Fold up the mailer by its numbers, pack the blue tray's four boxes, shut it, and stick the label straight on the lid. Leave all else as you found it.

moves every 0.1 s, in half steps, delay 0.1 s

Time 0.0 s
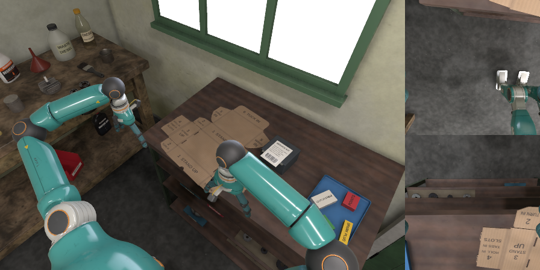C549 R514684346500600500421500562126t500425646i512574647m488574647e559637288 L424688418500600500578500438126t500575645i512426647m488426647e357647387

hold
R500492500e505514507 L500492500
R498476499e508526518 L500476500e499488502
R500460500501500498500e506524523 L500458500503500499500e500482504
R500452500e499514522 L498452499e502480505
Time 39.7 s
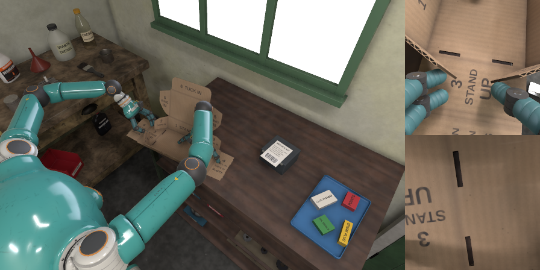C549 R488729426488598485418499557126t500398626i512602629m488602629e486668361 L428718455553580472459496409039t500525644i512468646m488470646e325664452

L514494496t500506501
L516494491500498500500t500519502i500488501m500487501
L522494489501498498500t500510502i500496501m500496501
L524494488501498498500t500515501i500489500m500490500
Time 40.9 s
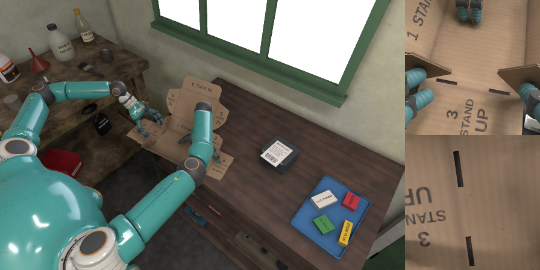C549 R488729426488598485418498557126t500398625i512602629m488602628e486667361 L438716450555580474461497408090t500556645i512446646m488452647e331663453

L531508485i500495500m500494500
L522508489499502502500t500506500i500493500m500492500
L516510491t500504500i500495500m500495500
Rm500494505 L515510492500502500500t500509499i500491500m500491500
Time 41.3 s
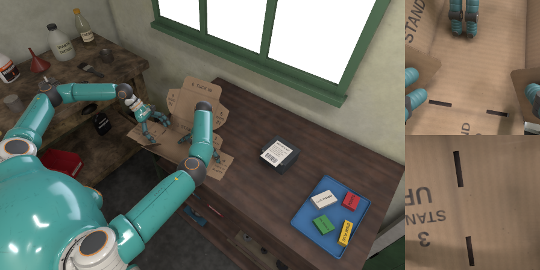C549 R488729426488598485418498557126t500398625i512602629m488602628e486667361 L443717446554580473459496409105t500563645i512438646m488444647e338666454

L514510494500502500500t500505500i500495500m500495500
L512510495500502500500t500511499i500489500m500490500
L512510495500502500500t500506499i500496500m500496500
Rm500492506 L511512497500502500500t500508499i500490499m500490500
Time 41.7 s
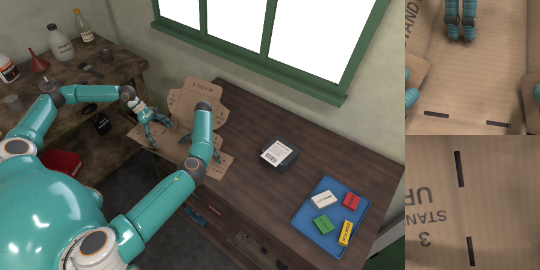C549 R488729426488598484418499557126t500398626i512602629m488603628e486667361 L446719445553580472458496409123t500572644i512428646m488435647e340667454

Rt500504504 L508510498t500503500i500496499m500495500
L504506497500502500500i500494499m500494500
Rm500492506 L499502502498502499500t500499501i500501501m500495499
L484498512497502494500t500498502i500503501m500495499
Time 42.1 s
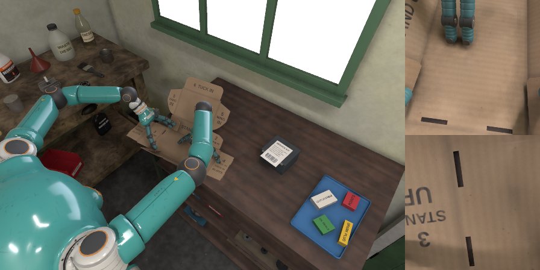C549 R488729426488598485418498557126t500398625i512602629m488603628e486667361 L447720444553580471457496410126t500576644i512421645m488429647e342668454

L464492524498504487500t500498502m500495498e452496497
Rm500492506 L452486531496506482500t500498501m500495498
L445484534492506480500
L443486535492506480500t500501500m500499500
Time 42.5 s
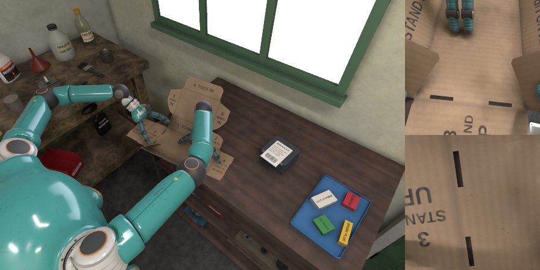C549 R488729426488598485418498557126t500398625i512602629m488603628e486667361 L439717449560573467454498411126t500573646i512425646m488424646e333668453

Rt500505505 L448484534494506481500t500503499m500501500
L469490520497504489500t500503499i500499500
Lt500502499
L502502501498500499500
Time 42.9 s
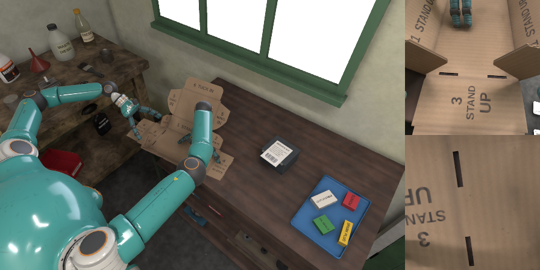C549 R488729426488598485418499557126t500398626i512602629m488602628e486667361 L429714454567564463451501413126t500576645i512424646m488424646e321669450

hold
hold
hold
Rt500505504
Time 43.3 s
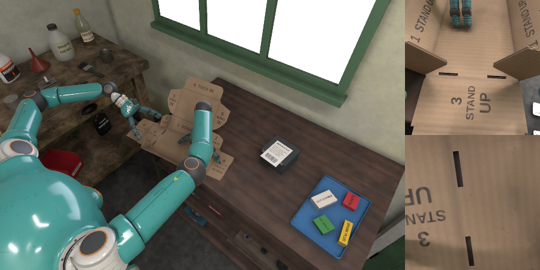C549 R488729426488598485418499557126t500398626i512602629m488602628e486667361 L429714454567564462451500413126t500576645i512424646m488424646e321670450

hold
L503502504
hold
Rt500505504 L502500501
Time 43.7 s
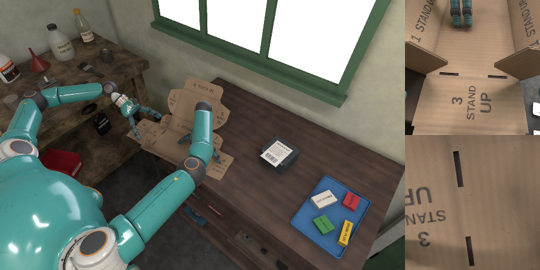C549 R488729426488598485418499557126t500398626i512602629m488602628e486667361 L429714454567564462451500413126t500576645i512424646m488424646e321670450

hold
hold
R504522493505502496500t500506504 L498514521493506492500t500506497i500495497m500495497
R504522493511502492500 L494526540487510482500t500503498i500497498m500497498
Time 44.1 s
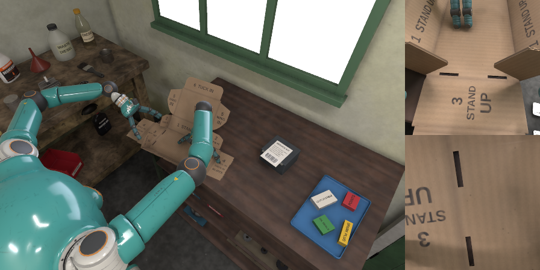C549 R488729426488598485418499557126t500398625i512602629m488602628e486667361 L429714455568563461450500413126t500577645i512424646m488424646e321670450

R504522493514500491500e539502464 L493532546484512478500t500510494i500490494m500490494
R502522492515500490500 L498530546484512478500t500501499i500499499m500498499
R502520492515502490500 L511526540481514476500t500508494i500492494m500492494
R502520492514502491500 L525522529478516477500t500500499i500500499m500500501
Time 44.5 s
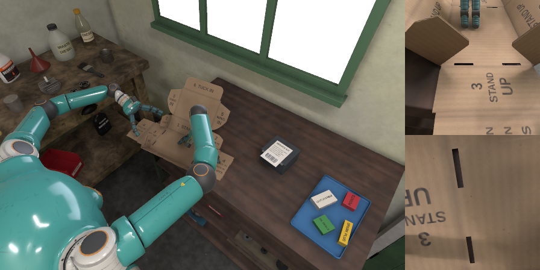C549 R488729426497600497418499557126t500399626i512602629m488602628e494666355 L428720464573545448442499418126t500583641i512418642m488418642e326681450

R502520492514500491500t500504504m500492506 L546516504481514481500t500508494i500492494m500492494
R501520494514500491500 L559510479486514488500t500503498i500497498m500497498
R501522494509502496500 L552506462494512494500t500511492i500488492m500489492
R502522492503502499500m500494505 L537504452501510498500t500512490i500486491m500487491
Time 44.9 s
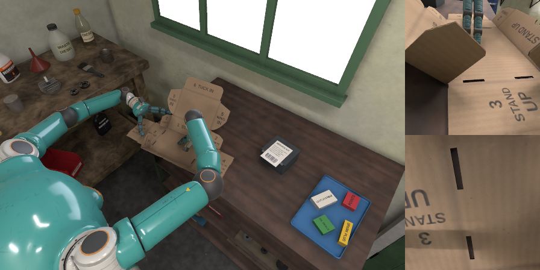C549 R488729426504600507418499557126t500398626i512602628m488601630e499666349 L438722463571528435433497426126t500589636i512412638m488412638e344691449

Rm500495504 L509502446507508499500
L484500446510506498500i500494496
Rt500504503 L477498449510500494500i500498499e431498497
R503522495m500496503 L484498453508490493500
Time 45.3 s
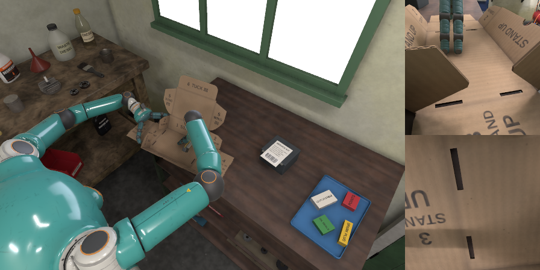C549 R488729426504600508418499557126t500398626i512603628m488600630e499666348 L439722451568530433429503429126t500600627i512399629m488402631e341693448

L505500462506472497500m500497498
Rm500497503 L523500474500458500500m500501500
L524496490495466502500t500499501i500505504m500499499
Rm500497502 L519494503491480504500t500496504i500502502m500504502
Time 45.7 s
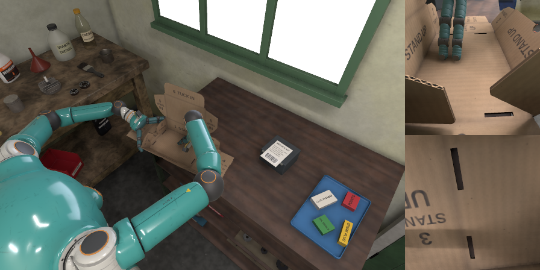C549 R488729426504600508418499557126t500398626i512603628m488601630e499666349 L441722444582531451447506415126t500601627i512396627m488403632e326693446

Rm500497502 L510496507t500498502i500503502m500501501
L504496505497498501500t500496503i500503502m500503502
Rm500498502 L503494504t500495503i500505504m500504503
L500494504t500495504i500504503m500505503
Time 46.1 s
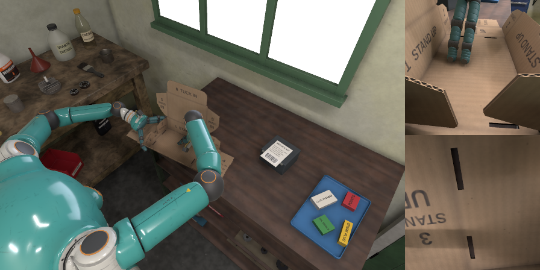C549 R489729426504600508418499557126t500398626i512603628m488601629e499666349 L442721446584531455452502412126t500598629i512400630m488405633e324692446

Rm500498502 L500496504t500496503i500504503
Ri500499501 L501496503499500502500t500497502i500504503m500503502
Rt500503503m500498501 L501496503t500496503i500506503m500505502
L499496502t500496503i500506503m500505502
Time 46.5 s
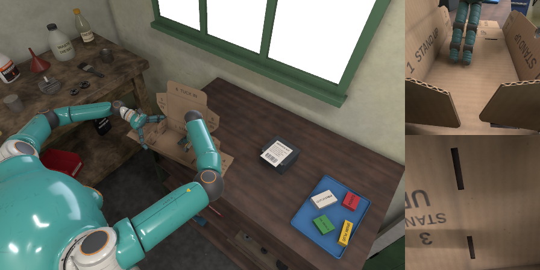C549 R489729426505600508418499557126t500398626i512603628m488601629e499666349 L442720446584531455452501412126t500594632i512403632m488410636e324692446

Rm500499501 L499494502t500495503i500505503m500505502
L499494502t500495503i500504502m500506503
Ri500498502 L500494504t500495503i500504502m500507503
Rm500499501 L500496504497498501500t500496503m500507504
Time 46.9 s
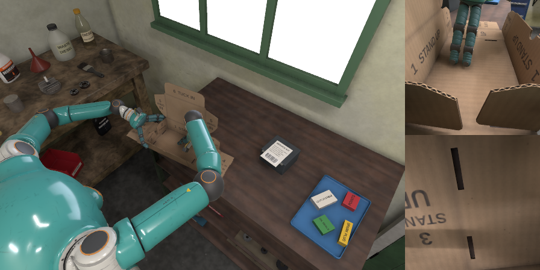C549 R489729426505600508418499557126t500398626i512603628m488602629e499666349 L441719447584531455452501412126t500589635i512409635m488414638e324691446

Ri500497502 Lt500495503i500507504m500508504
Rt500503503 L500500500500500500500t500495503i500507504m500508504
Lt500494503i500508504m500509504
Lt500495503i500506503m500509505
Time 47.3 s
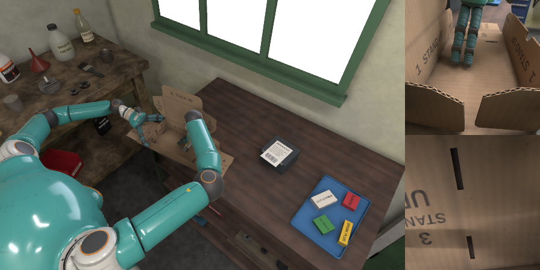C549 R488729426504600508418499557126t500398626i512602628m488601629e499666349 L441718447584530455453500412126t500585638i512416639m488419640e324691446

Rm500500499 Lt500495503i500505502m500510504
Lt500494503i500505502m500511505
Rm500501499 Lt500493503i500507503m500512505
Lt500493503i500508503m500513505
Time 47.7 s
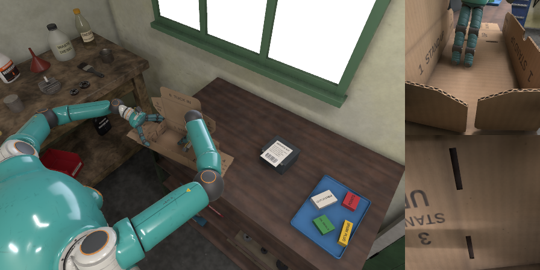C549 R488729426504600508417499556126t500398625i512602629m488600630e499666349 L441718447584530455453500412126t500582640i512421641m488422642e323690446

Lt500484508i500519508m500524509
Rm500502498 L502504496t500483508i500519508m500524509
L502512496t500482508i500519508m500524508
R501516494i500499501 L506522494
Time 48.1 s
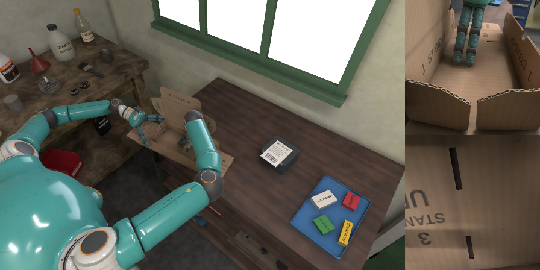C549 R488729426504600508417499556126t500398625i512602629m488601629e499666348 L441718448584530456453500411126t500581641i512425644m488424645e323690446

R499492488m500503498 L504522493t500483507i500517506m500521507
R494462481499506502500t500502502m500501500 L504522493t500478508i500511504m500514505
R486428479502522508500t500503502i500497502m500496503 Lt500481508i500508503m500512504
R477408479500538516500t500505503i500495504m500492506 Lt500483507i500507503m500511504
